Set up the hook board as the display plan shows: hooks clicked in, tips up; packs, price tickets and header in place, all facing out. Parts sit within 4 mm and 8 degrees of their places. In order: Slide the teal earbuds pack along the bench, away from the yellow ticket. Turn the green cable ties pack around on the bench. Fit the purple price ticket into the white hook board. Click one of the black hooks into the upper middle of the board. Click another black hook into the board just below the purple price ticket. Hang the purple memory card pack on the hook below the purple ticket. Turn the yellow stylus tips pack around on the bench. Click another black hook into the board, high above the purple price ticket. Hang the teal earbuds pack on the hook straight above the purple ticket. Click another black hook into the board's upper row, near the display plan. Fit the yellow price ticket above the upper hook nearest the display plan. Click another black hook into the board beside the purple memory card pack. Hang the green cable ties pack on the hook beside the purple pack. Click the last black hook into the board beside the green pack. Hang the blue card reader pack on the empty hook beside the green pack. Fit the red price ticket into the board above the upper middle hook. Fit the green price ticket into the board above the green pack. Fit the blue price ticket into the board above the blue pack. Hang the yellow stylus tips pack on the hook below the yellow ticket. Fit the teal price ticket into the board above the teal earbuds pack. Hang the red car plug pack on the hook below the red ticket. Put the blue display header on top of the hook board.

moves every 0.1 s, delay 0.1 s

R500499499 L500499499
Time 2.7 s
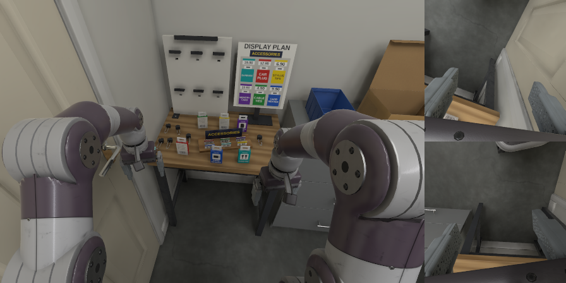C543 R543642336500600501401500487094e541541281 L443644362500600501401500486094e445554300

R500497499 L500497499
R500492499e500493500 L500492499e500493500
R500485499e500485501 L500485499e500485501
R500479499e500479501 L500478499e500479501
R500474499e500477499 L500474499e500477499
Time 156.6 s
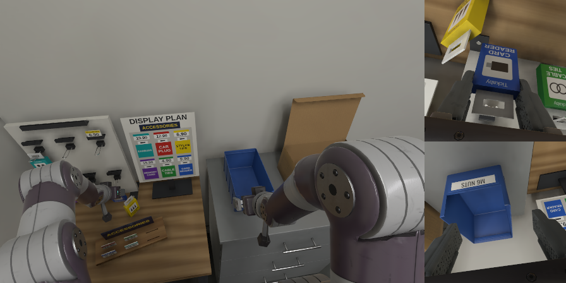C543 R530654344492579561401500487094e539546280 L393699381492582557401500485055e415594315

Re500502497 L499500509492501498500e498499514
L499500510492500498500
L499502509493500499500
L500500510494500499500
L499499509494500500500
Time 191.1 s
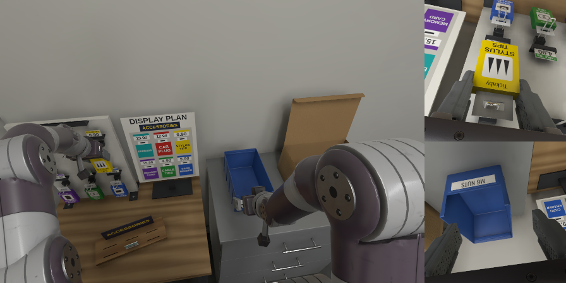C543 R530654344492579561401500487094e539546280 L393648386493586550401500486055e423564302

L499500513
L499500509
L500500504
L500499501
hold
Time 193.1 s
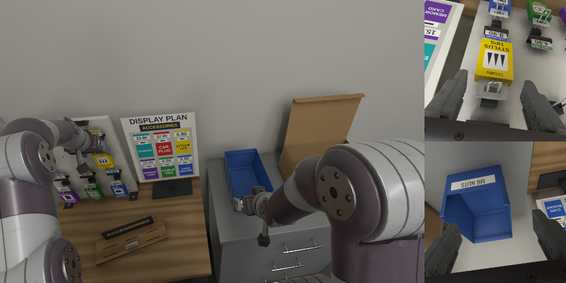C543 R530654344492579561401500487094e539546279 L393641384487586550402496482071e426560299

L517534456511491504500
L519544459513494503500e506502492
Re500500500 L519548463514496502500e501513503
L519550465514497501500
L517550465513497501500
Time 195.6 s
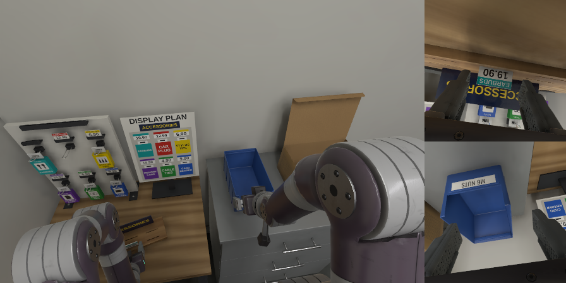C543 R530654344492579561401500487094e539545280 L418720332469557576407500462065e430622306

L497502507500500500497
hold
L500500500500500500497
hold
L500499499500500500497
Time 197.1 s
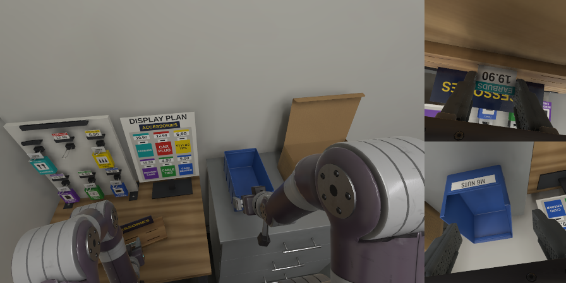C543 R530654344492579561401500487094e539545280 L417719336469557576407500462050e430621307

L488468509502503500500
L479460515504504501500
L472452519505505501500
L469448521505506501500
L468447521505506501500
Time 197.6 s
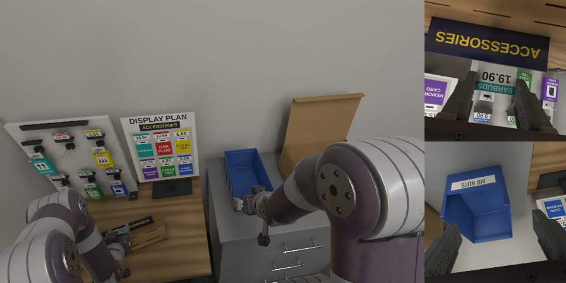C543 R530654344492579561401500487094e539545280 L407699343473553581405501468049e421603303

L467448521504506501500
L465448521503505501500
L463449520503504501500
L462451519503503501500
L461451519
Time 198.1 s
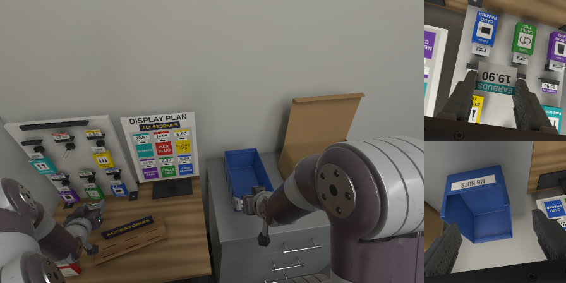C543 R530654344492579561401500487094e539545280 L389672354480547586403501477049e412580292

L460451519502501501500
L460451518502501501500
L460452518502501501500
L459453519502501501500
L459455521502502501500
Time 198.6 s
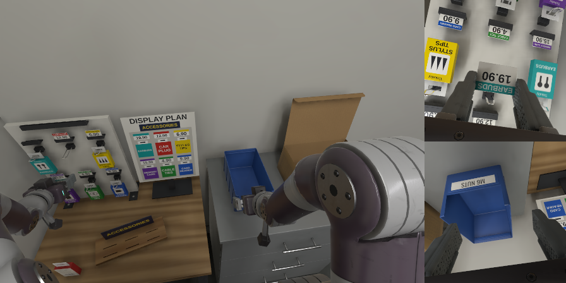C543 R530654344492579561401500487094e539545280 L368647364481544588402500479049e410567285

L458456524
L458458526501502500500
L458461528502503500500
L460466528
L468474524502502500500
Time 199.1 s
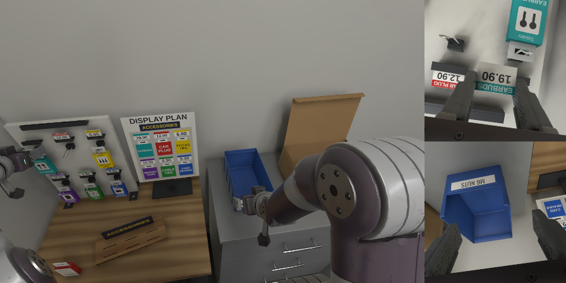C543 R530654344492579561401500487094e539545280 L346625377485542589401500484049e402566287

L478481518
L490489509
L498495503
hold
hold
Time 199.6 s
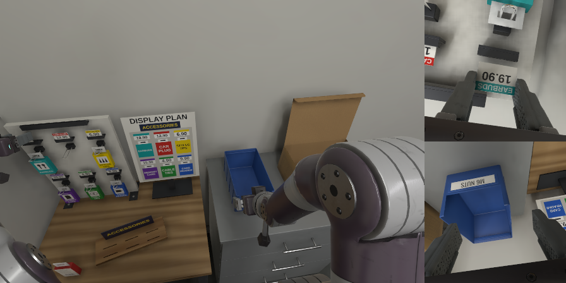C543 R530654344492579561401500487094e539545280 L337619384487541590401500485049e396572291

hold
hold
L502499499
hold
hold
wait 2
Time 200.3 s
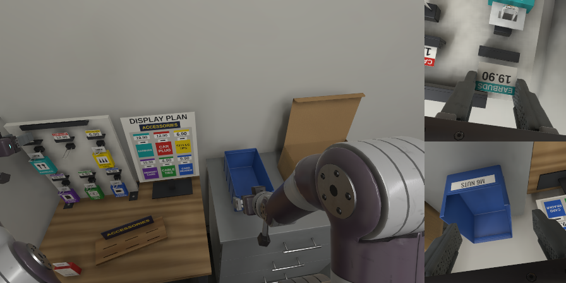C543 R530654344492579561401500487094e539545280 L337619384487541590401500485049e396572291

L501500505500501501500
L501502509499501501500
L501503508
L501503504
L501503502498500500500
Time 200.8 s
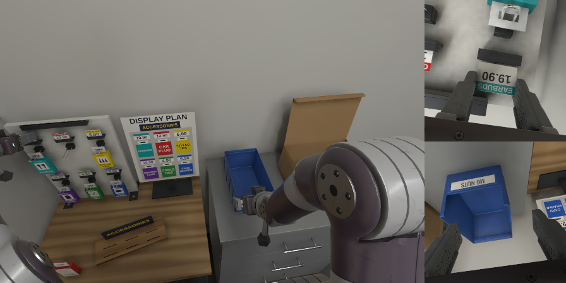C543 R530654344492579561401500487094e539545280 L337621387487542590401499486049e396574293

L502504501494500499500
L502504502489500498500
L501503502487500498500
L500503501491503499500
L501501500496505500500
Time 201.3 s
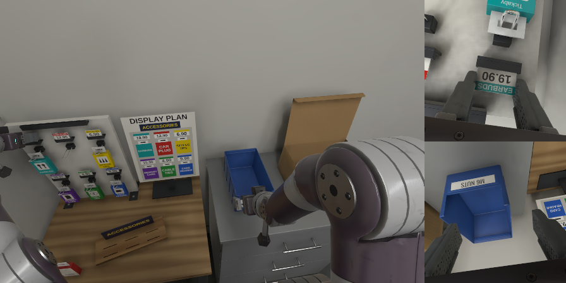C543 R530654344492579561401500487094e539545280 L337623388489555583401500487049e395576296

hold
hold
hold
hold
L501499499500501500517
hold
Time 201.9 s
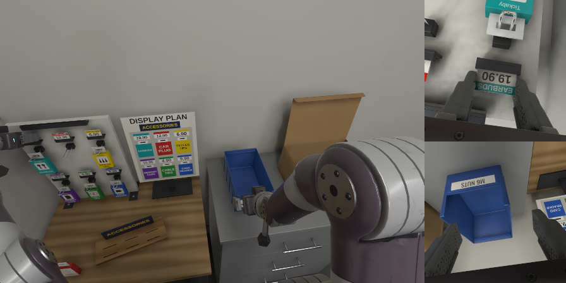C543 R530654344492579561401500487094e539545280 L337624388492557582400499490049e394579297

hold
hold
L502495493
L503488482
L501487471502496501508
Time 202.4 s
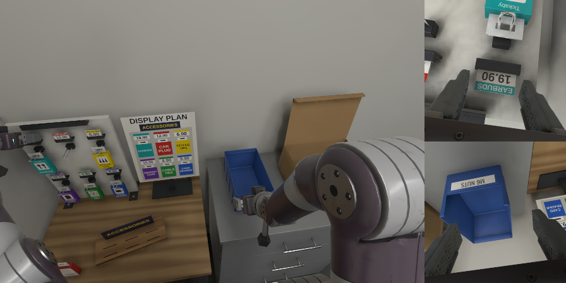C543 R530654344492579561401500487094e539545280 L337624387492557582400500491067e394579296

L498494461503490501500
L494504454504484500500
L491512449506479500500
L489517447506477500500
L490518450505477500500
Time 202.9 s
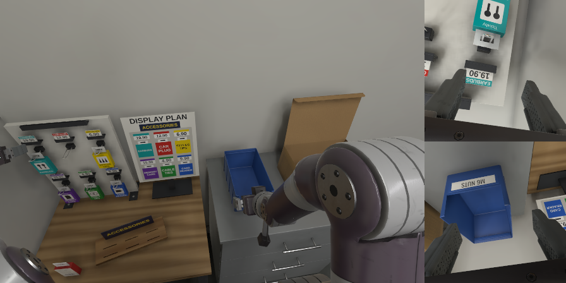C543 R530654344492579561401500487094e539545280 L334623368475551582404500470075e400564285

L492519455504477500500
L495521458504477499500
L499524461505476498500
L502528464505475498500
L506534467505472496500
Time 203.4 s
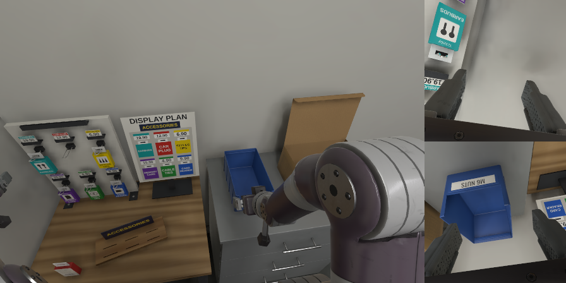C543 R530654344492579561401500487094e539545280 L330634345443544570425506435075e407563277

L510540468506469494500
L514544471506468493500
L518547475506467493500
L519545479505467493500
L519542482504466492500
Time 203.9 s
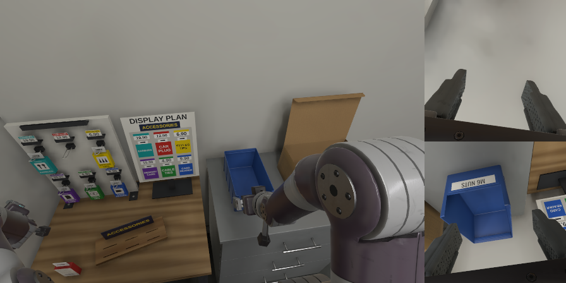C543 R530654344492579561401500487094e539545280 L335655329419546537470521407075e411571283

L518537485504466492500
L519534488504466491500
L518531490503467491500
L518528492503467491500
L518526494502467491500
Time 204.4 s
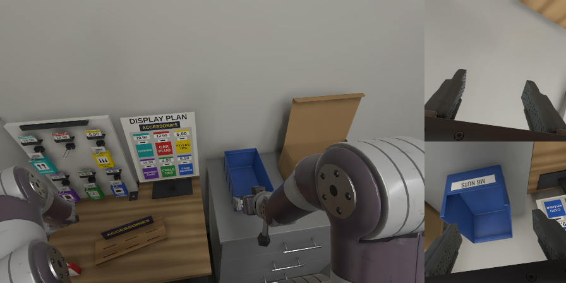C543 R530654344492579561401500487094e539545280 L344675321419558491531528409075e412581300

L519524495502467490500
L519522496502467490500
L519520498502467490500
L519519500502467490500
L520518501502468489500
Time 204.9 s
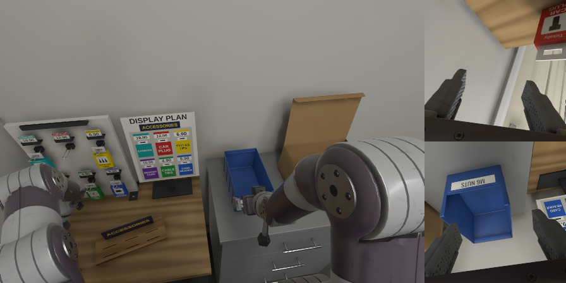C543 R530654344492579561401500487094e539545280 L354688319449571452580521444075e408593311

L520517502502468489500
L519516502501468490500
L517515502501472491500
L513511501501479493500
L509506500501487496500
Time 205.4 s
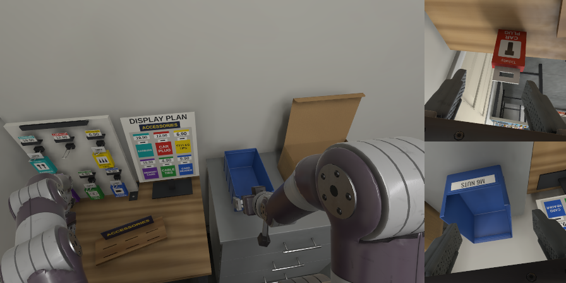C543 R530654344492579561401500487094e539545279 L363697321495578438600504496075e400611313

L504502499501494498500
L502499500500498500500
hold
L501499499
L501505494
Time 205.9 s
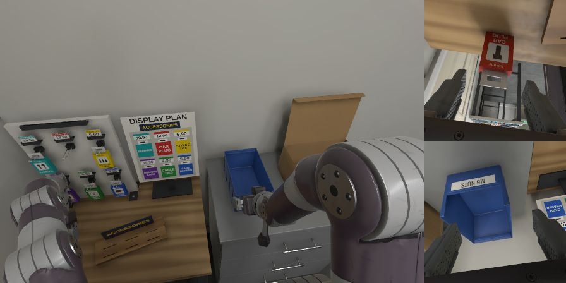C543 R530654344492579561401500487094e539545280 L365699322505579438600500509075e398615313

L502514487500499500500
L504520481
L503522481
L503519483501500500497
L502514487
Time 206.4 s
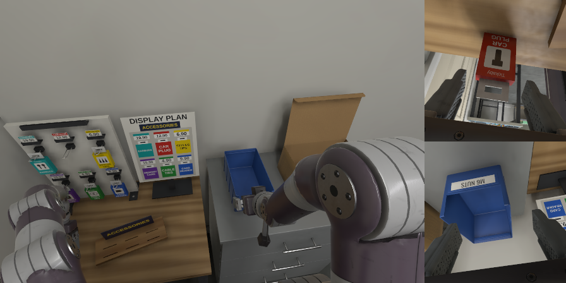C543 R530654344492579561401500487094e539545280 L366707315506578438600500510075e397617311

L502509491500500500497
L501506495
L501503497500500501497
hold
L501499499500500500497
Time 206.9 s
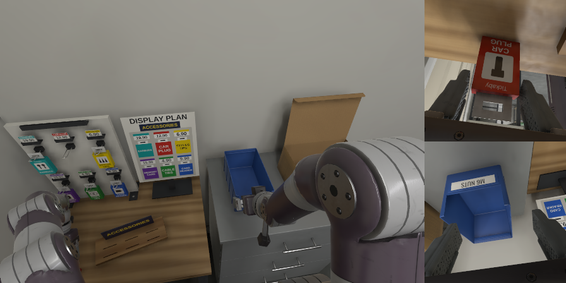C543 R530654344492579561401500487094e539545280 L367712311506579438600500510065e396619310

hold
L501498499500500500497
hold
L501499499501500500497
hold
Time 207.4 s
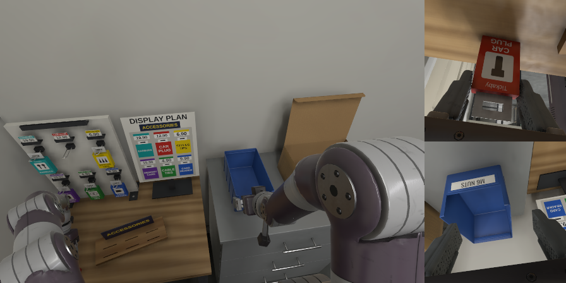C543 R530654344492579561401500487094e539545280 L367712311506578438600500510059e396619310

L501499499500500500497
hold
hold
hold
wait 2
L500488500501504501500
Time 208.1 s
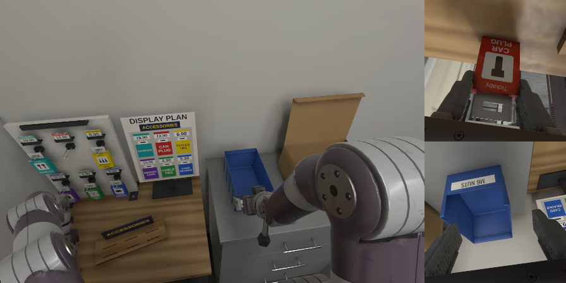C543 R530654344492579561401500487094e539545280 L367712311506579439600500510055e396619310

L499477501501509502500
L497474503502519504500
L496478505503528506500
L496480507504532507500
L496481508504533507500
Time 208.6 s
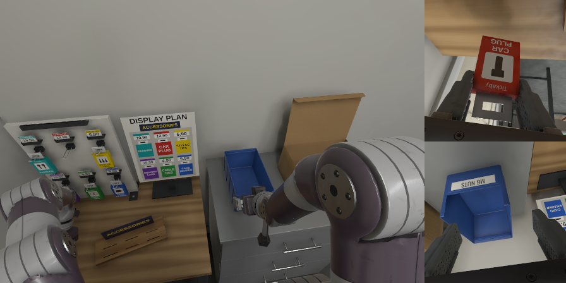C543 R530654344492579561401500487094e539545280 L365703313482580444597507478055e401605311

L496481508503534507500
L496481508503534507500
L497481509504533507500
L498481510504533506500
L498481511503533506500
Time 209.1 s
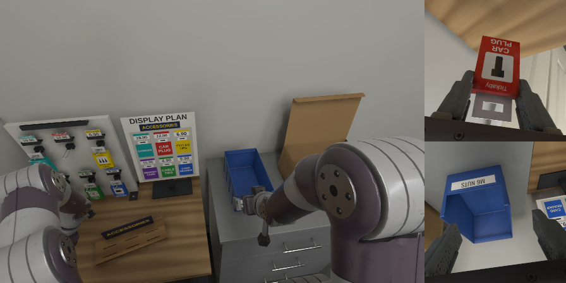C543 R530654344492579561401500487094e539545280 L363693318444578472566521428055e412588308

L498481511503533507500
L499481512504534507500
L500480512504534506500
L501478515502534505500
L501477516500534505500
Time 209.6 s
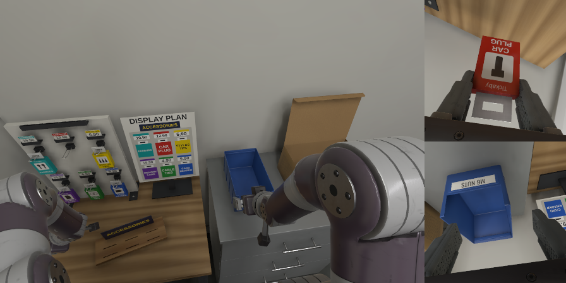C543 R530654344492579561401500487094e539545280 L362684324432571516511531406055e417580295

L500477518499531504500
L499477519498528502500
L498475521495527500500
L497471525492528500500
L494465531486527499500
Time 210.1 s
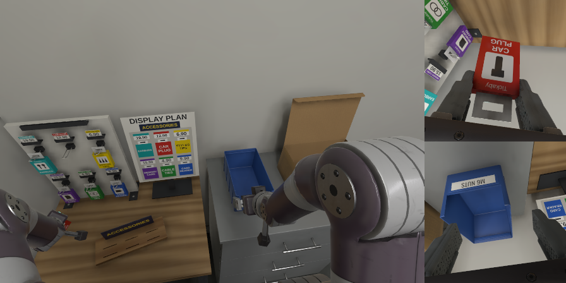C543 R530654344492579561401500487094e539545280 L362672334446571545460526412055e419573282

L491461536480525500500
L493462541479525502500
L498467544482526503500
L503477540489525503500
L505485532495522503500
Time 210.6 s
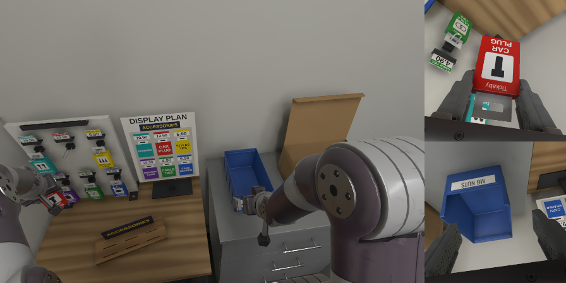C543 R530654344492579561401500487094e539545280 L360654353464584541423499436055e417566286

L507491525500519502500
L508494521503518500500
L510496522506520499500
L511497524508522498500
L511498522508520499500
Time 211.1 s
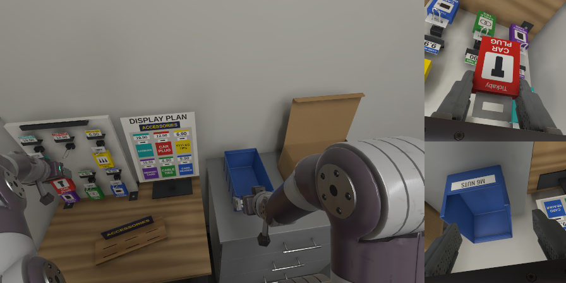C543 R530654344492579561401500487094e539545280 L364651367480583553405498468055e415569290

L509498516507515501500
L506499508504508501500
hold
hold
L500499499501500500500
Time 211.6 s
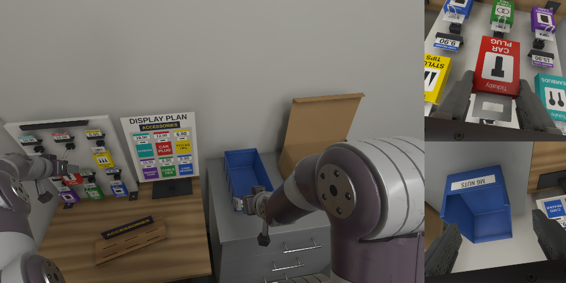C543 R530654344492579561401500487094e539545280 L367651373491579561401499486055e413574291

L500499499
hold
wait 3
L501498498
hold
hold
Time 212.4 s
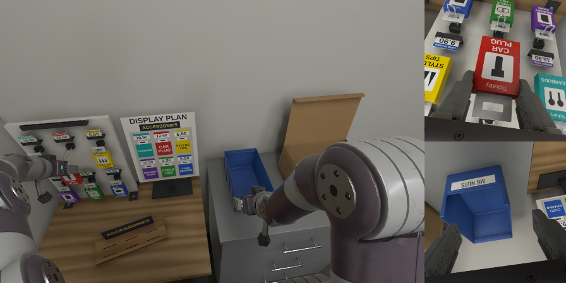C543 R530654344492579561401500487094e539545280 L367651373491578562401500486055e413575291

hold
L500492502
L499486506501500501500
L499486507
L500491508
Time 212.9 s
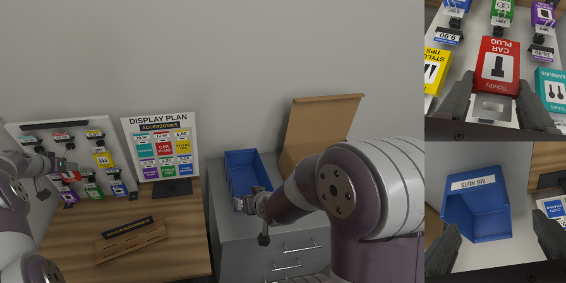C543 R530654344492579561401500487094e539545280 L366648375490578562401499486055e413574291

L500497511
L499501514
L498502517
L498502518
L498501516
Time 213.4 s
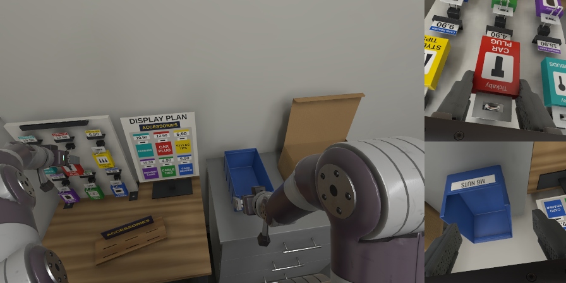C543 R530654344492579561401500487094e539545280 L365647382491578562401499486055e411576296

L499500513
L500499508
L500499505
hold
hold
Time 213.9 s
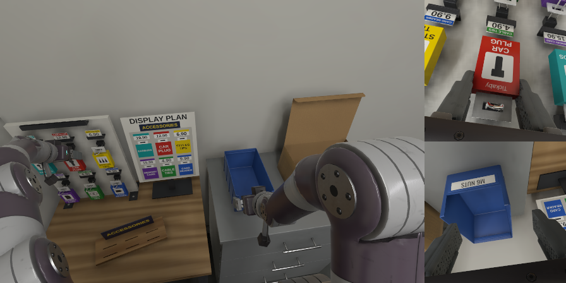C543 R530654344492579561401500487094e539545280 L364648388490578562401499486055e410579300

hold
L501499499500500500519
hold
hold
hold
L501494494
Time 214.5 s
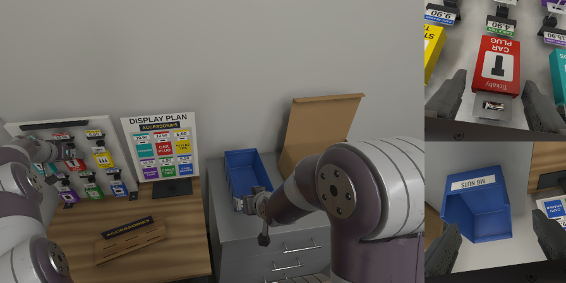C543 R530654344492579561401500487094e539545280 L364648388490578562401499486074e410580300

L503484487
L505477478499500500500
L509476471496500501500
L513487466489500502500
L517503464482499504500
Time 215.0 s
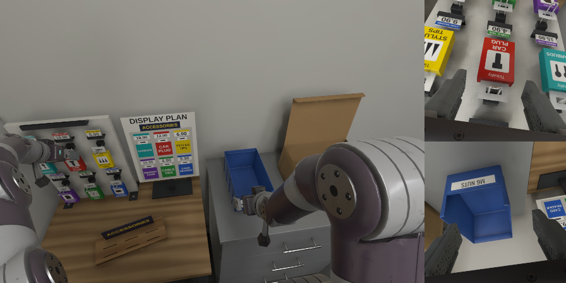C543 R530654344492579561401500487094e539545280 L367640378490580559401498486074e413572294

L521515463479499505500
L525518463479501503500
L533520464482504502500
L543523466486506503500
L552524473493509504500
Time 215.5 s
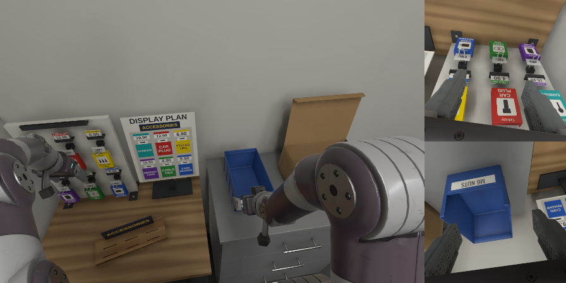C543 R530654344492579561401500487094e539545280 L380649360485594531401487491074e421564291

L558522482500513504500
L561521490505515504500
L561521493507515504500
L562521494508516503500e522497494
Re500500499 L562521494509516502500e520497499
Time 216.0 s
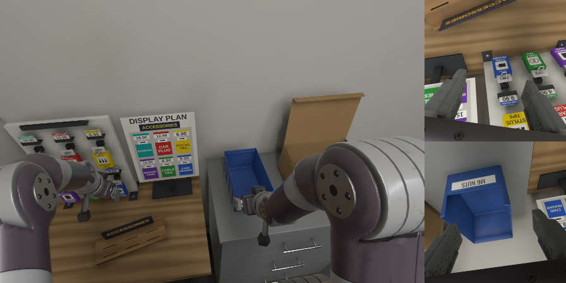C543 R530654344492579561401500487094e539546280 L409661353485591539403478513074e434561284

L562521494509516502500e518499504
Re501502496 L564522493508517501500e519503511
L567520494507519500500e521507512
L568522493505520499500
L566522492503523495500
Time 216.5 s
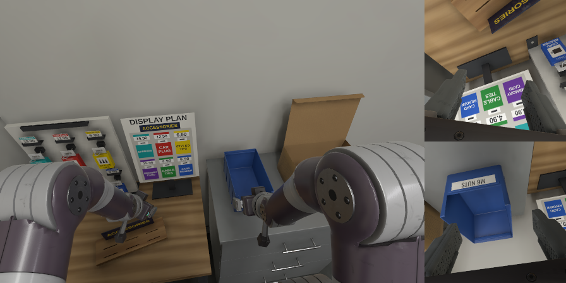C543 R530655344492579561401500487094e539547279 L441673350496584554412472538074e444562287

L567523490501527490500
L568523488498530486500
L568523485496532485500
L564522485494531486500
L558520486494528488500
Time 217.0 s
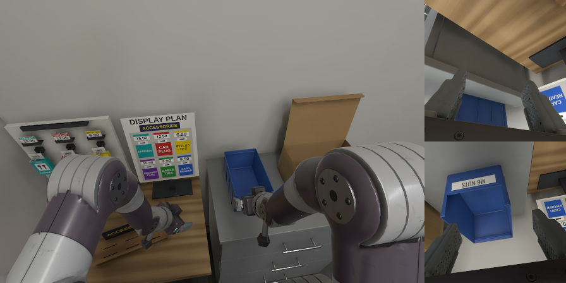C543 R530655344492579561401500487094e539547279 L475685344536582544437487576074e451570298

L546516488495523491500
L533511490496517493500
L520506493498511495500
L509503496499505497500
hold
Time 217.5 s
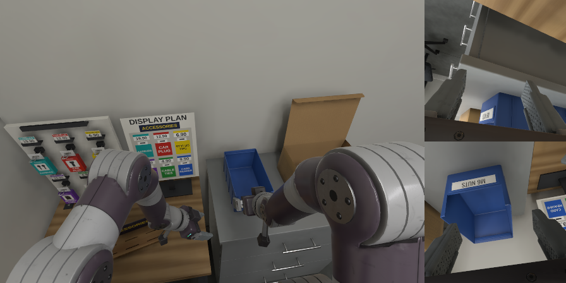C543 R530655344492579561401500487094e538547279 L493692340556579524462499593074e457579309

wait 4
L499499500
hold
hold
hold
B501504500
